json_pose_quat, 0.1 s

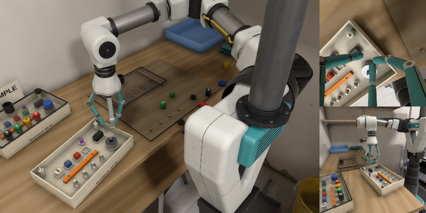R 450 16 83, 1 2 -100, -86 -51 -2, 15, tips 0 -29 200, 6 3 200, -6 3 200. Base. Camera -127 376 711, 54 -55 -64, -71 -70 0
{"arm": {"position": [0.450, 0.016, 0.083], "rotation": [0.012, -0.869, 0.495, 0.001], "gripper": 0.015, "thumb": [0.000, -0.029, 0.200], "index": [0.006, 0.003, 0.200], "middle": [-0.006, 0.003, 0.200]}, "base": [0.000, 0.000, 0.000]}

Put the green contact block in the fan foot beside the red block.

{"arm": {"position": [0.456, -0.060, 0.087], "rotation": [0.007, -0.919, 0.393, 0.000], "thumb": [0.000, -0.030, 0.200], "index": [0.005, 0.003, 0.200], "middle": [-0.006, 0.002, 0.200]}}
